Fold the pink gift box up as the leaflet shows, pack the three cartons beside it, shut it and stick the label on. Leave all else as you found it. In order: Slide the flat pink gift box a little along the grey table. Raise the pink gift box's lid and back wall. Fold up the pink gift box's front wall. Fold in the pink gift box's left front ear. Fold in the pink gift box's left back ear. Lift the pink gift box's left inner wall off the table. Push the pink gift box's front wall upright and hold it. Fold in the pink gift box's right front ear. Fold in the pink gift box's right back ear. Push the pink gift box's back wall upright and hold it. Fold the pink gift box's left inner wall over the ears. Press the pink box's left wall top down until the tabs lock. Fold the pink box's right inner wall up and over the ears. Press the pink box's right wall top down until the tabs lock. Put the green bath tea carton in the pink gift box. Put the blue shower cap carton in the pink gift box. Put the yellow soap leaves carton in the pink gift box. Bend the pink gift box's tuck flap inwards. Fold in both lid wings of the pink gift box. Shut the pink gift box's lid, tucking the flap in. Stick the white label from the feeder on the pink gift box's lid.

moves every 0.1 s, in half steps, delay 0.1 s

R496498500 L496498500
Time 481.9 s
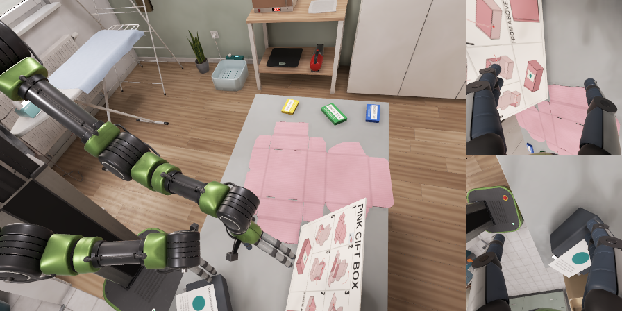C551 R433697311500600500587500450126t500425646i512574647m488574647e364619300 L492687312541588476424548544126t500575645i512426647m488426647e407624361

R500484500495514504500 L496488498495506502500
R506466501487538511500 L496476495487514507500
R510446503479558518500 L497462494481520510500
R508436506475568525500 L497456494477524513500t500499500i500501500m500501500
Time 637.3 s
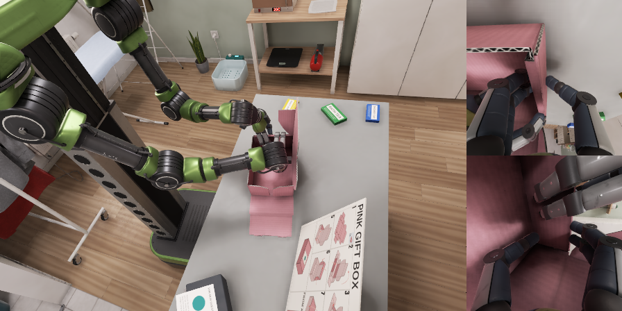C551 R513711423516545588507411544048t500482641i512548646m488548646e420663374 L503712432530595489527503596006t500509643i512485646m488488646e411675467

Rt500486502i500486500m500487500 Li500503499m500503499
Lt500499500
Rt500491501 Li500504499m500504499
Li500503499
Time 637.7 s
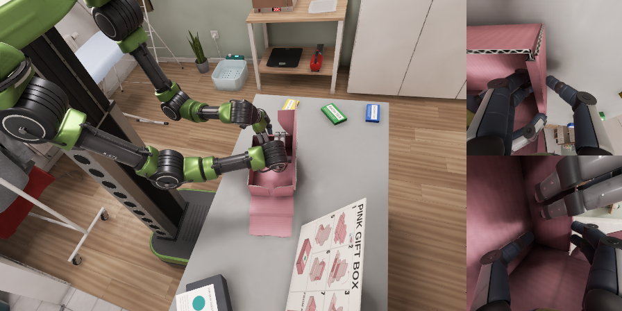C551 R513711423516546587507411546058t500474644i512549646m488549646e420663374 L503712433530595489527503596007t500510644i512485646m488488647e410675467

Li500504499
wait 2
R491518500 L500500500501500498500t500495498i500506498m500506498
R491506500
R493494501 Lt500498499i500502499m500502499
R493482501500500504500 L499500502499500497500t500501500i500499500m500499500
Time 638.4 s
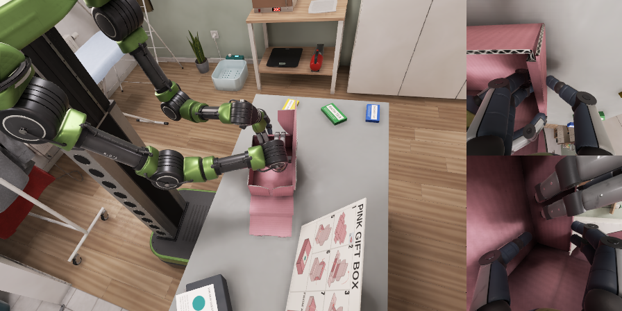C551 R513711423516547587508412546061t500471645i512549646m488549646e420663375 L503712432531595489527503596006t500510644i512486646m488488647e410675467

R495474502 Lt500503500i500497500m500497500
R495468502 Lt500501500i500499500m500499500
R496466500t500502500i500492500m500492500 L497500501498502499500t500502500i500499500m500499500
R496474500t500505500i500494500m500494500 Lt500504500i500497500m500497500
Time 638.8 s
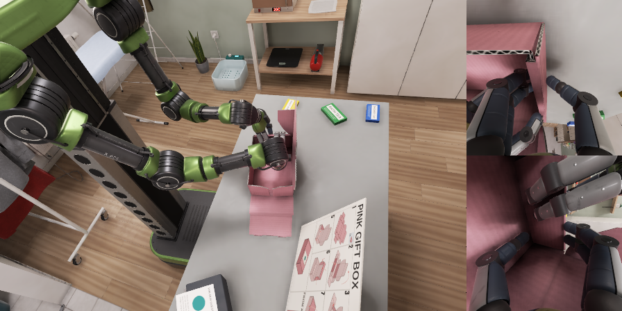C551 R512709423515547587510412546054t500467645i512538646m488538646e419663374 L504712433532594489527503596010t500511644i512483646m488486647e409676467

Rt500500501i500499500m500499500
R497494501t500501500i500499500m500499500 Lt500504501m500496500
Rt500509498i500492499m500492499 Lt500504501i500500501
Rt500501500i500500501m500499500
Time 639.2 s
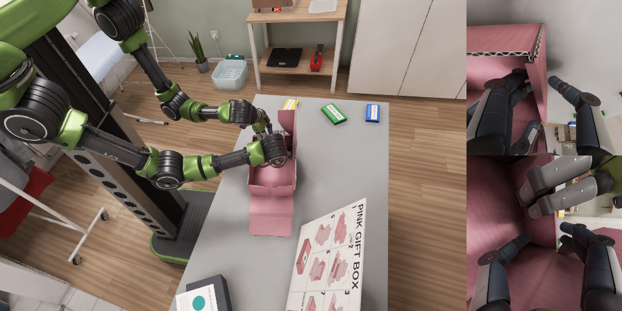C551 R512705423515547587510412546047t500469645i512533646m488533646e419663375 L503712433532594488528503596016t500515644i512481646m488483647e409676468

Rt500498500i500499500 Lt500503501
R498496499t500495501i500501500m500501500
R497494501
R497492501m500499500 L497500501501500498500
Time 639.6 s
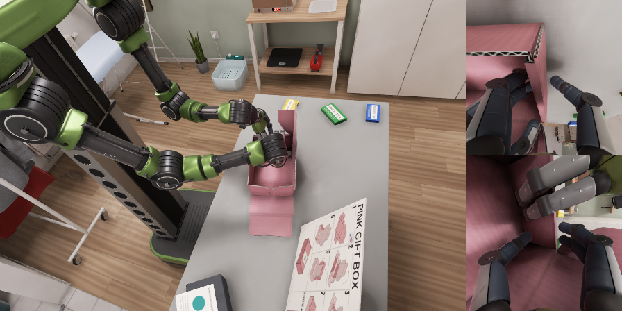C551 R512704423515547587510412546044t500470645i512530646m488531646e419663375 L503712433532594488528503596020t500519645i512481647m488482647e409676468

R496488500 L496496500t500503500i500498500m500497500
R496480495500502500500 L493488501
R496468491 L490476502t500505500i500495500m500495500
R496462486498502499500 L489464503500498500500t500504500
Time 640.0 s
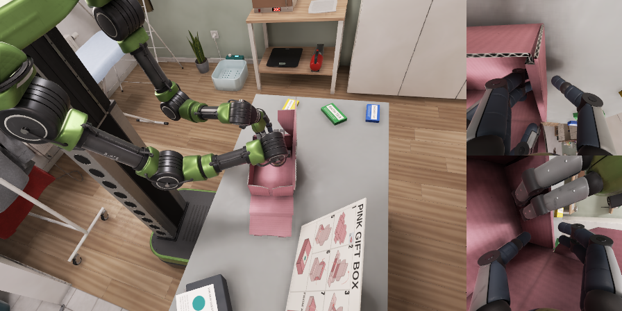C551 R512703423515547587510412546044t500470645i512530646m488530646e419663375 L503711433532594488528503596024t500521645i512480647m488480647e409676468

R495458479496502498500 L486456506t500505500i500495500m500495500
R493456467494504499500 L481446506502496501500t500504500i500496500m500496500
R492458460494504499500 L480446508
R492470469 L485460503
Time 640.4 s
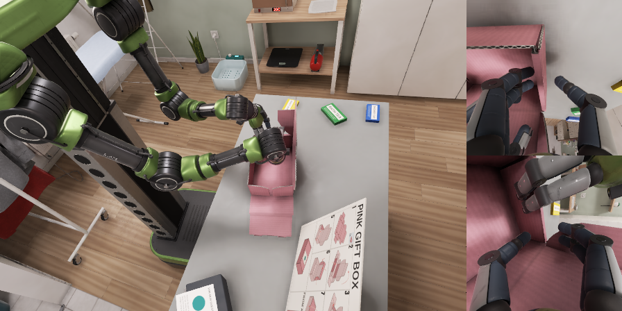C551 R511696420517549586510413548044t500470645i512530646m488530646e418664374 L501705434532594489527503596034t500526645i512475647m488475647e408676468

R495486484
hold
hold
hold
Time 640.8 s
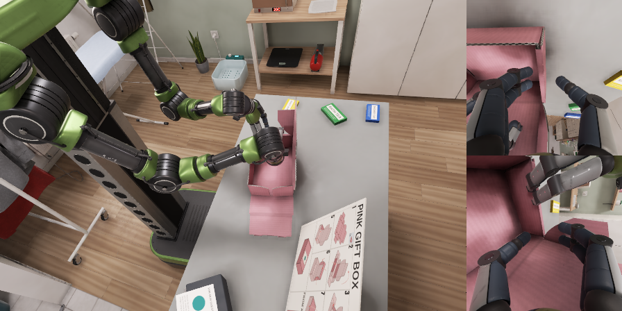C551 R511692415518550585510414549044t500470645i512530646m488530646e417664372 L499700434532594489526502597036t500527645i512474647m488474647e409676468

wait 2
Rt500499501i500501501m500500501
Rt500491503i500509503m500508503
Rt500477504i500524504m500523504
Rt500463501i500532501m500532501
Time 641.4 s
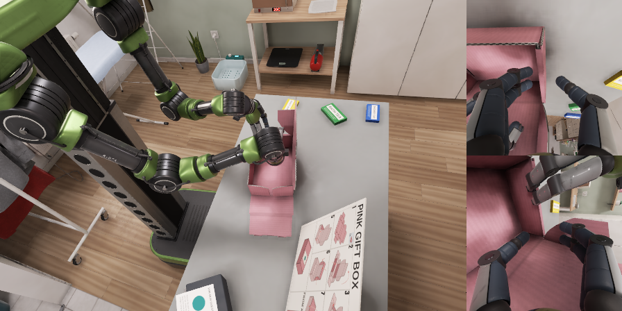C551 R511692416518550585510414549047t500467646i512532647m488532647e418664372 L499700434532594489526502597037t500527645i512474647m488474647e409676468

Rt500464497i500531498m500532498
Rt500476496i500522497m500522497
Ri500515497m500515497
Rt500496499
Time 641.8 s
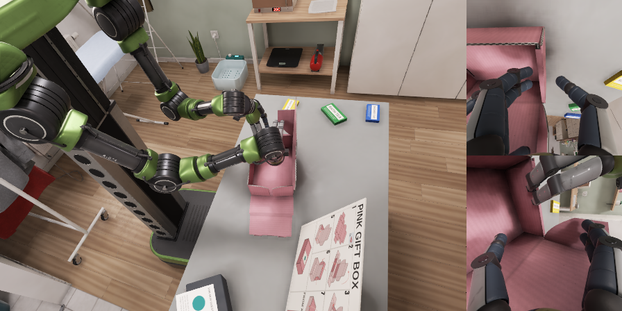C551 R511692416518550585510414549124t500427646i512568648m488568648e418664372 L499700434532594489526502597037t500527645i512474647m488474647e409676468

hold
R497496496498500499500t500501500i500499500m500500499 L502492501497500501500t500502500i500498500m500498500
R495492484496500498500t500505502i500496501m500496501 L511474501496504500500
R492488469493500496500t500504500i500496500m500496500 L520456504493506501500t500503500i500497500m500497500
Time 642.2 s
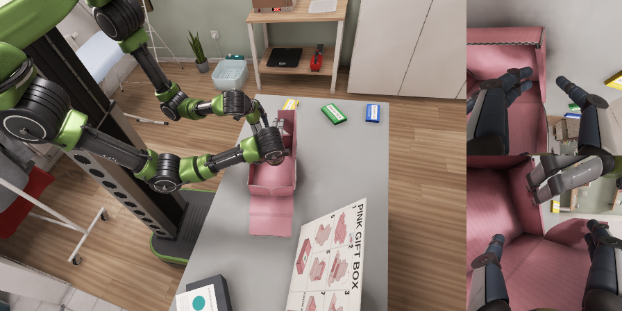C551 R511692415518551584510414550126t500426646i512573647m488573647e417664372 L500699434532594489526503597038t500528645i512473647m488473647e409676468

R490486459492500494500t500506502i500496501m500495502 L526444502491510500500
R489484456492498494500t500499499i500501499m500500499 L529438501489512499500t500503500i500497500m500497500
R488484453490498493500t500501500i500499500m500499500 L531436501489514499500
R488484451490498493500t500508502i500494502m500494502 L533432502490514497500t500504500i500496500m500496500
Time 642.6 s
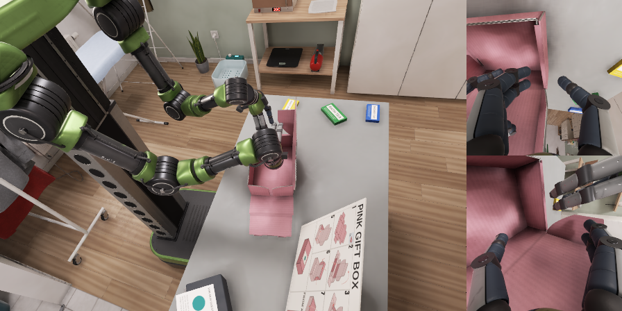C551 R509690409519554582507416553122t500430647i512570647m488569647e416665371 L504690434531593482532508595044t500531645i512470647m488470647e413675466

R486482445489498492500t500503499i500496499m500497499 L534426500493516496500
R484482444487496491500t500502499i500497499m500497499 L531422496494518495500t500504500i500496500m500496500
R483482442485496490500t500500498i500499498 L531422492497518494500
R481484441485496490500t500502499i500497499m500497499 L527426487501518494500t500504500i500496500m500496500
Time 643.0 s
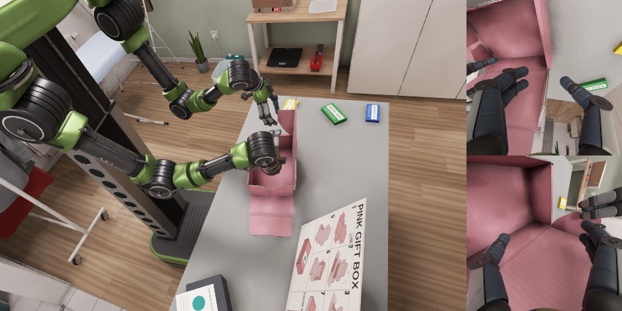C551 R507688399521558578502420559114t500434646i512565647m488565647e414666369 L510678434531592475541511591051t500535645i512467647m488467647e420673464

R481486442485496490500t500504500i500495500m500495500 L525432479506516492500
R481490442484496492500t500504500i500495500m500495500 L517436473509514491500t500504500i500495500m500495500
R482494443484494492500t500504500i500494500m500495500 L510446464510510489500
R483498442483496493500t500504500i500495500m500495500 L503454459510508489500t500504500i500495500m500496500
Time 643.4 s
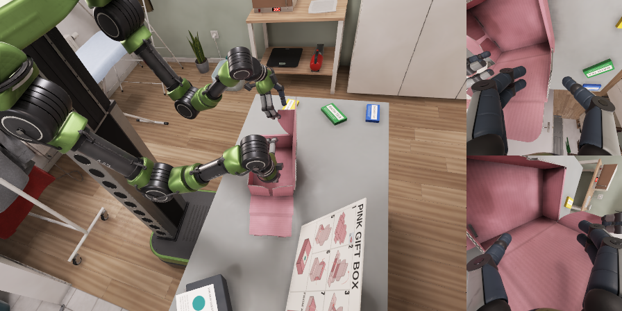C551 R505686389522564573496425566105t500438646i512560646m488560647e411668367 L515666430532591475549506587059t500539645i512463647m488463647e428669460

R482502439482496495500t500504500i500494500m500495500 L497468451510504489500
R482508439481498497500t500504500i500494500m500495500 L493480444507502490500t500504500i500496500m500496500
R482514439481500501500t500504500i500494500m500495500 L488492437504502493500t500503500
R484520440482502504500t500509500i500494500m500495500 L487504434500502496500t500504500i500496500m500495500
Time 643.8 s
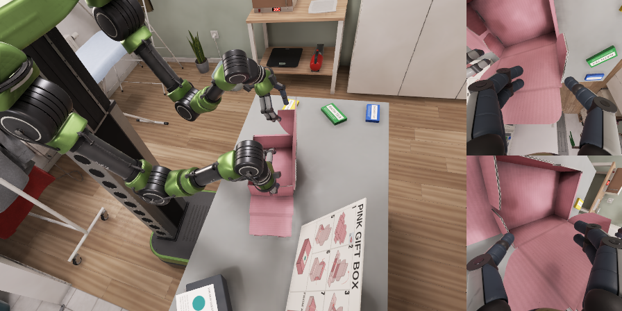C551 R502687378523571567493433574095t500442646i512553646m488555646e409669365 L515661422537591479552499585067t500542645i512458647m488459647e430667455

R486524441483502507500t500504500i500495500m500495500 L484516431496500498500
R486528441483502507500t500509500i500494500m500495500 L484526428493500501500t500505500i500496500m500495500
R485530442482502509500t500504500i500495500m500495500 L484532426492498503500
R483530442482504509500t500504500i500494498m500495500 L483538425488498505500t500504500i500496500m500496500
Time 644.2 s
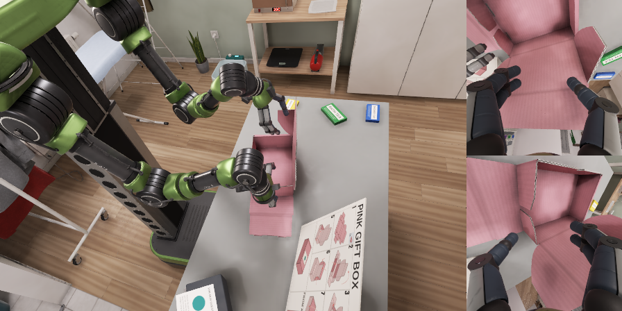C551 R500691368521578559496440580081t500450646i512547646m488549646e408669363 L512664410538590477552500585075t500547645i512455647m488454647e428666450

R483532442483506511500t500504499i500495497m500495499 L483544425487498507500t500503500
R485532442483506511500t500504498i500494493m500495497 L479548428484496510500t500504500i500495500m500496500
R486534445485504512500t500505497m500494495 L476552429483494511500
R487530452485504512500t500506495i500499498 L478550439483492511500
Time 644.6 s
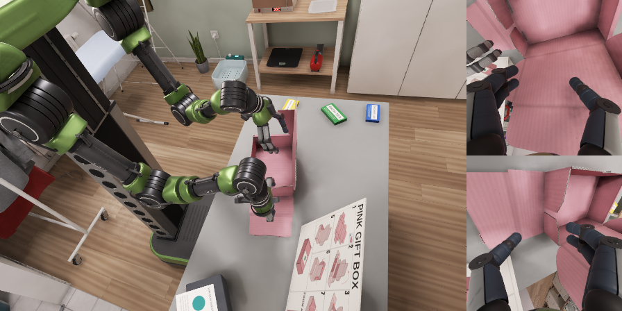C551 R497697357517584551502448586069t500455645i512540642m488543645e408669362 L510672396534589471550508586083t500551646i512451647m488451647e427666447

R489520469t500508499i500497501m500495500 L483534459
Rt500503496i500500499m500499498
Rt500505500i500495498m500496499
Rt500496500i500501499m500502499
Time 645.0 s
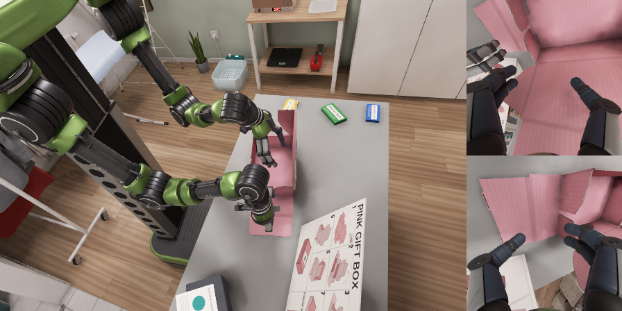C551 R496701352514588546505453588059t500462641i512537640m488538642e408669361 L507678389532589467547516587086t500552646i512449647m488449647e426666446

Rt500500499i500499500m500500499
R499498502t500497499i500502500m500502499
Rt500501500i500499500m500499500
Rt500498499i500502500m500501499
Rt500500498 L500498504
R498498504
hold
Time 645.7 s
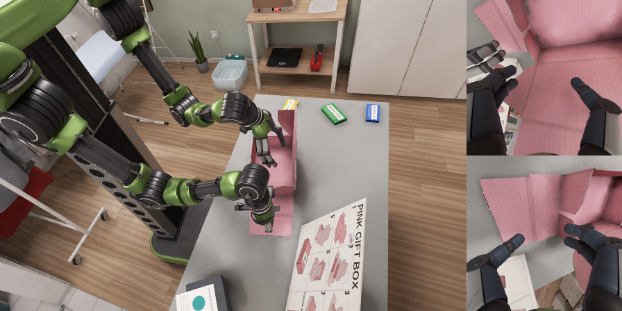C551 R496701352514588546505453588061t500460640i512538639m488538640e409668361 L507678390532589467547516587086t500552646i512449647m488449647e426666446

hold
hold
R494510486494502503500t500501498i500498498m500498498 L486522484494494503500t500502500i500498500m500498500
R492520469489504508500t500503500i500498500m500498500 L476542465487488507500t500504500i500496500m500496500
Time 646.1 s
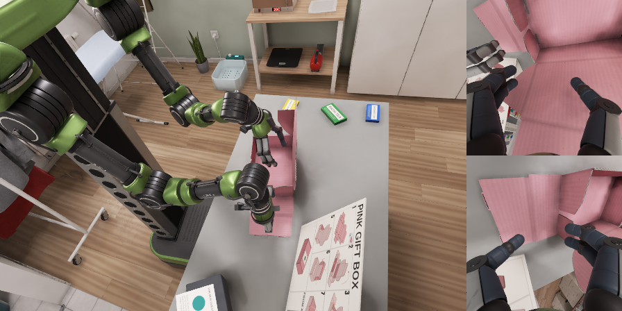C551 R496701352514588546505453588061t500461638i512539639m488539640e409669361 L507678390532589467547516587086t500552646i512449647m488449647e426666446

R488528458487504511500t500509498i500493499m500493499 L463562454484480510500
R487528457487504511500t500504493i500496493m500496493 L461566454483476511500t500504500i500496500m500495500
R486526461488502510500t500502493i500497493m500497493 L459570463485472512500t500503500
R488522467488502510500t500500493i500499493m500499493 L461574471488472514500
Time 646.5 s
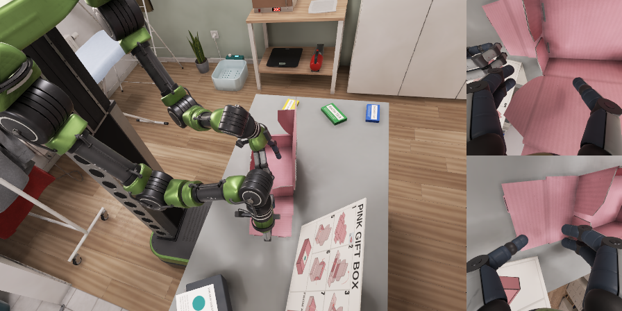C551 R494705345509592539510460591049t500467634i512532635m488533636e409668360 L502688382531587462536526590094t500556646i512445647m488445647e424667446

R492516476489502508500t500500499i500501500m500501500 L468582479492472519500
R495510484492500507500t500506498i500496499m500496499 L480586487497474523500
Rt500502500i500498499m500498499 L492584494500484525500
Rt500504498i500497498m500497498 L500576500501494528500t500501500i500498500
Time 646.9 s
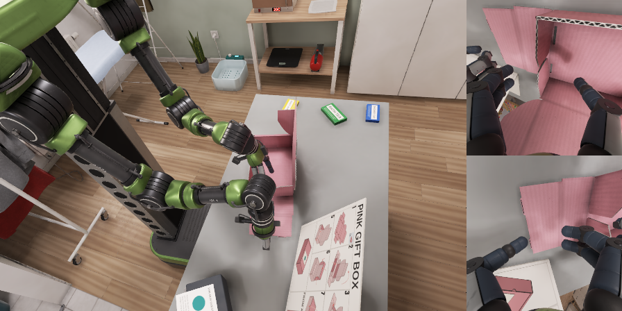C551 R493708340505594534512466593046t500469630i512531632m488532632e410668359 L497702378527589464517533593097t500558646i512444647m488443647e422667445

R497500501t500499500i500500499m500500499 L503564504498504530500
L504550505492510532500t500498500i500501500m500502500
L503532508490510528500t500495500i500503500
L502518510489508521500t500488501i500508500m500507500
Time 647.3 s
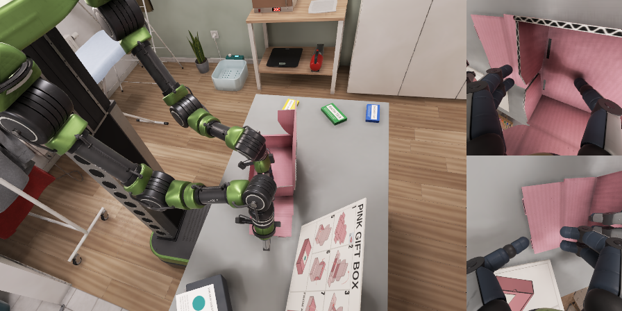C551 R493709340505594534512466593044t500469630i512530631m488530631e410667359 L498712378511592462513536592097t500557645i512443647m488444647e427664444

L500518509488506514500t500480500i500515500m500514500
L498518508485504510500t500478500i500517500m500517500
L497516505484504510500t500479499i500516499m500516499
L499510506484504510500t500508500i500498499m500499499
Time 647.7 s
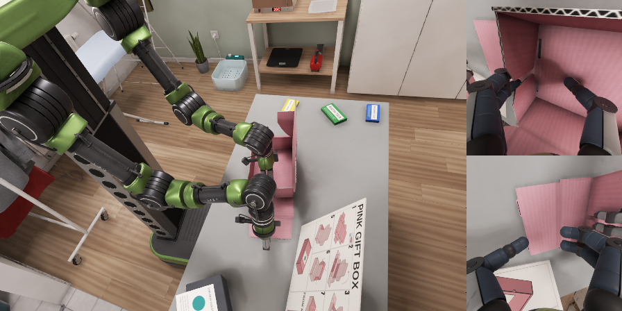C551 R493709340505594533512466593045t500469630i512530631m488531631e410667359 L498713380502591458512541590062t500537645i512458647m488458647e430663444

L500504509485504510500t500516501
L499502511485504510500t500514502i500499500m500499500
R499498502 L500506518484504510500t500518501i500499500m500499500
L499508520483504507500t500515501i500503500m500503500
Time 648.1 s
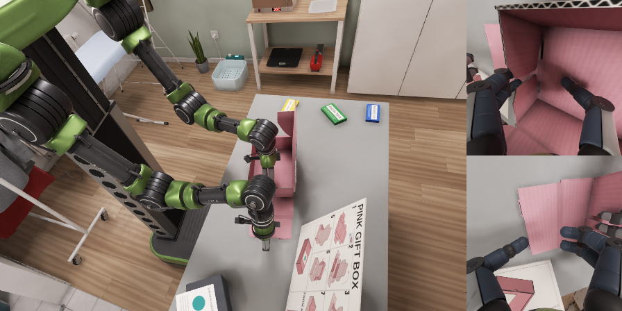C551 R493709340505594534512466593045t500469630i512530631m488531631e410668359 L498713380495587451512549586061t500535645i512457646m488457646e432664447

R501498503499502502500 L499510520483504507500t500516501
L500512518483502507500t500509501i500504500m500504500
R501500503497500501500 L500512518482502509500t500502501i500502500m500502500
L500510518483502507500t500499500i500504500m500504500
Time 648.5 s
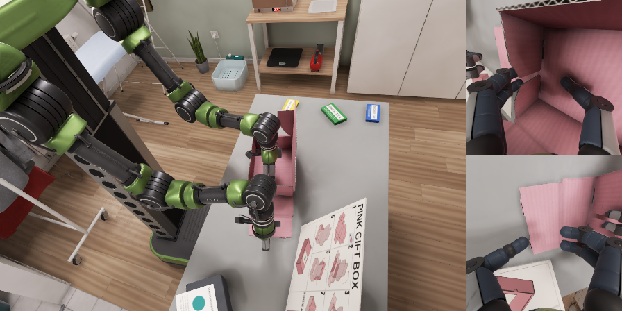C551 R493709340505594533513466593045t500469630i512530631m488531631e411667359 L499713382491582443511558581057t500534645i512459647m488460646e432665450

L498508512488502505500t500502501i500502500m500502500
Lt500505501i500503500m500503500
L496504503t500507501i500503500m500503500
Lt500508501
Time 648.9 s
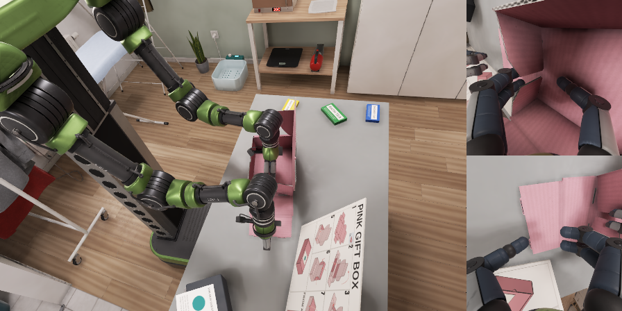C551 R493709340504594532513467594045t500469630i512530631m488531631e411667360 L499713384489578438510563577050t500529644i512462647m488462647e431666453

R497498501
Lt500508501i500501500
R499512502 Lt500508502m500499500
R499536502
R498552504503500499500
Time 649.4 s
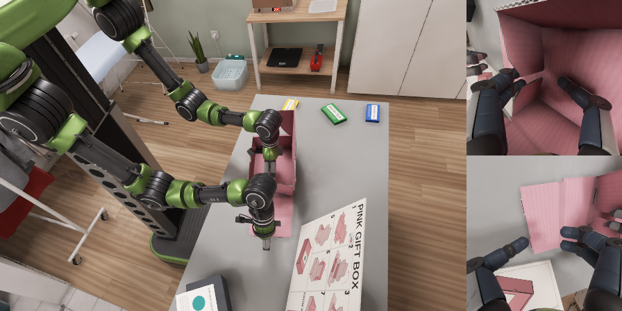C551 R493709340505594532513467594045t500469630i512530631m488531631e411667360 L499713384489578438510563577049t500530644i512463647m488463647e431666453

R498554508 Lt500509501
R499540511 Li500499500
R500522513
R502506514
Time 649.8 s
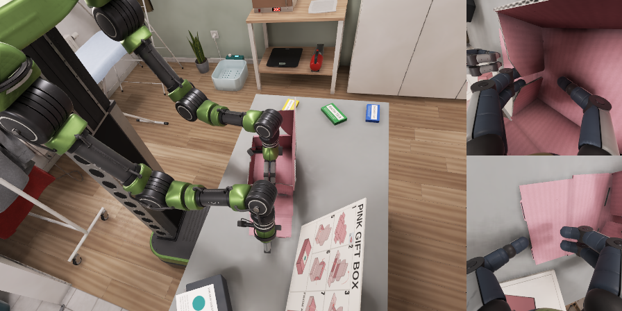C551 R493718341505594534513466593045t500469630i512530631m488531631e409668360 L499713384489578438510563577050t500530644i512463647m488463647e431666453

R501500516
R500494513
R499488511
R501480507
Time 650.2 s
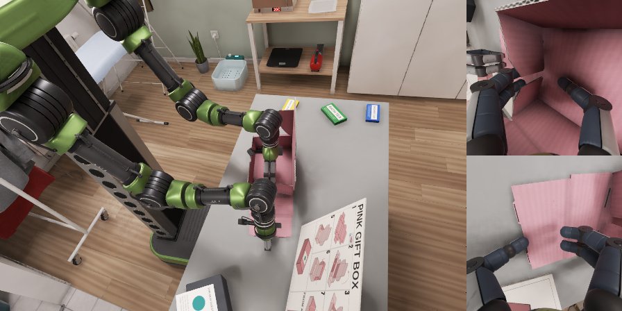C551 R493718343505594534513466593045t500469630i512530631m488531631e409668361 L499713384489578438510563577050t500530644i512463647m488463647e431666453

R501472507
R500468509
R501466512t500502499
R502468514
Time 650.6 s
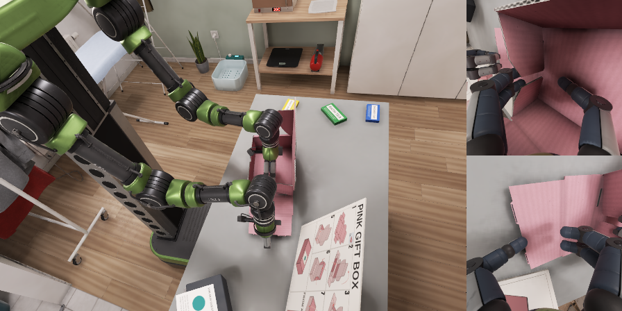C551 R493715344505594533513466593047t500467630i512530631m488531631e409668361 L499713384489578438510563577051t500530644i512462647m488463647e431666453

R501468519t500503499
R502470522t500504499
R503470524t500506499
R503472529t500507498
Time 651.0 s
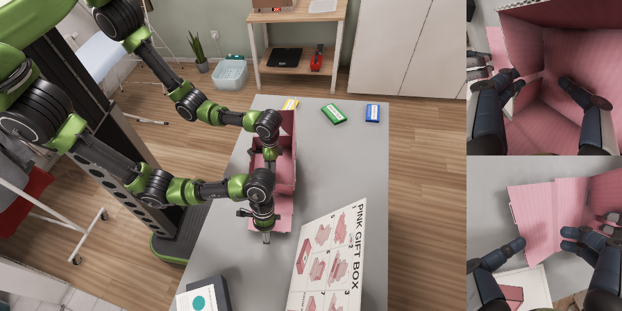C551 R494709346505594533513466593049t500465630i512530631m488531631e410668361 L499713384489578438510563577051t500531644i512462647m488463647e431666453

R504474531500498500500
R503478533t500508498
R503482533
R504484536501498498500
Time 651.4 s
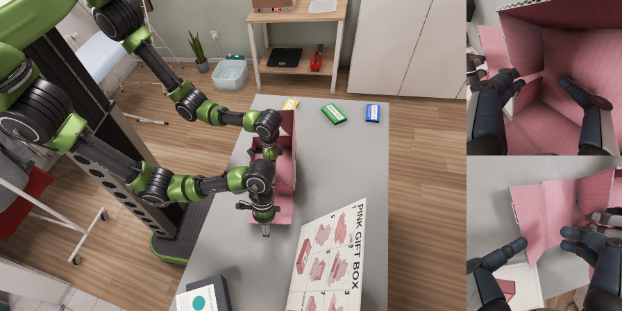C551 R494705350505594533512467594046t500468629i512530631m488531631e411667363 L499713384489578438510563577051t500531644i512462647m488463647e431666453

R503486538
R504490531504498497500
R501496519505498498500t500501501
R498502495507500499500
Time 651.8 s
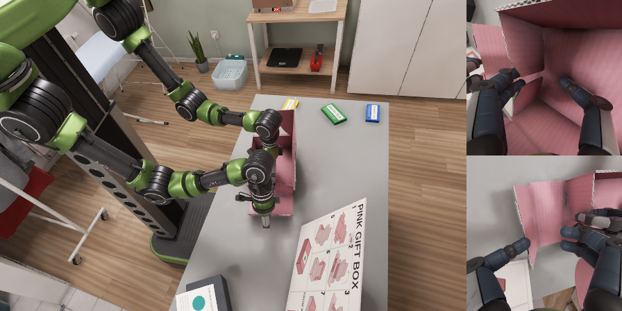C551 R495702355505594533511467594041t500472628i512530631m488531631e412667364 L499713384489578438510563577051t500531644i512462647m488462647e431666453

R494506461509502500500t500498502
R491516435513504498500t500497501
R490532425518504496500t500497501
R490552434528504494500
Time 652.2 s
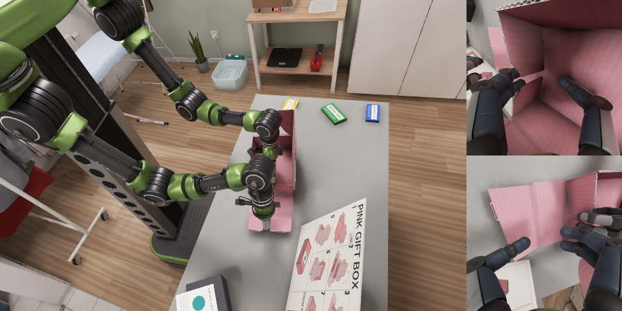C551 R494703351506593537511462592042t500471629i512530631m488531631e411667362 L499713384489578438510563577051t500531644i512462647m488462647e431666453

R492566451540504489500t500498500
R493560469538506488500t500499500
R497538485
R498514495509502496500
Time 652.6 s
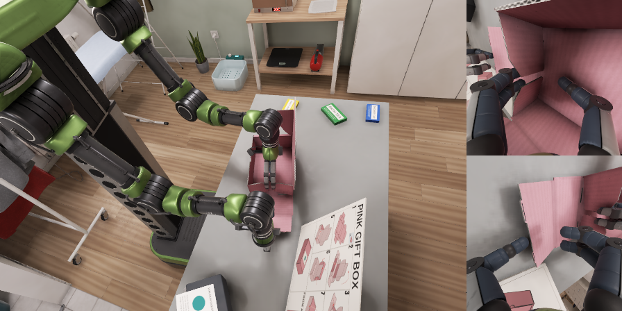C551 R493712342511583555511444582045t500469630i512530631m488531631e409668356 L499713384489578438510563577051t500531644i512462647m488462647e431666453

hold
hold
hold
R501496528513498498500
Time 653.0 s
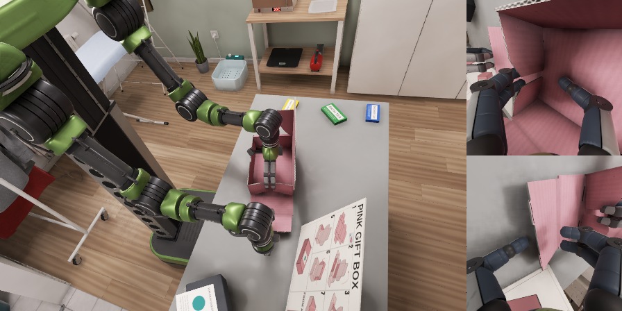C551 R493714341513580558511441580045t500469630i512530631m488531631e408668355 L499713384489578438510563577051t500531644i512462647m488462647e431666453

R503488554525498495500
R506468571530494495500
R506448571523492494500
R505432568512490495500
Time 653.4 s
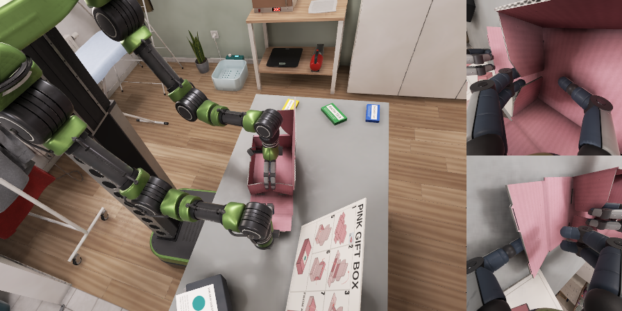C551 R494712348514574566509433573045t500469630i512530631m488531631e408668355 L499713384489578438510563577051t500531644i512462647m488462647e431666453

R504428570504490493500
R505432577498490490500
R505440582495490488500
R505450589498488487500
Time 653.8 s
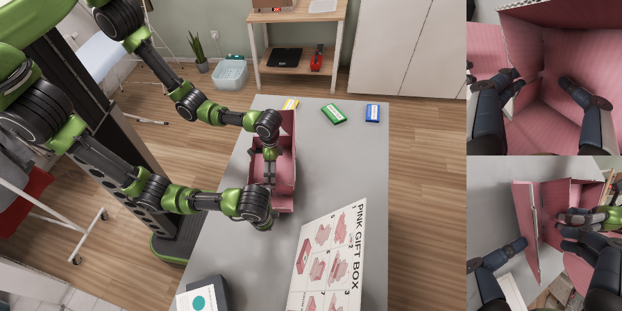C551 R495701360513570570502429571046t500468630i512530631m488531631e408669358 L499713384489578438510563577051t500531644i512462647m488462647e431666453

R505462589502488488500
R505478568t500501500
R501494532500496496500
R497510480492504503500
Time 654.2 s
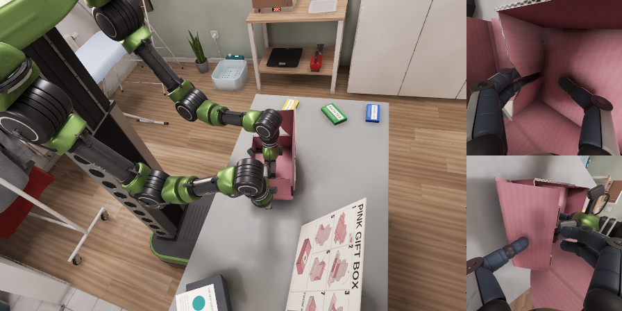C551 R496693373513570570493430571044t500469629i512530631m488531631e407669363 L499713384489578438510563577051t500531644i512462647m488462647e431666453

R492522437484512505500t500499501
R490534411480518508500t500498501
R490540402477518509500
R491542401477518510500
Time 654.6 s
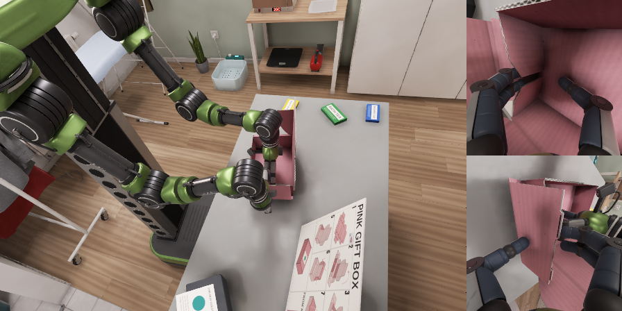C551 R495696367515575564497435576044t500469629i512530631m488531631e406670362 L499713384489578438510563577051t500531644i512462647m488462647e431666453

R490538407479516509500
R493526435486512506500
R495512466
R498502490
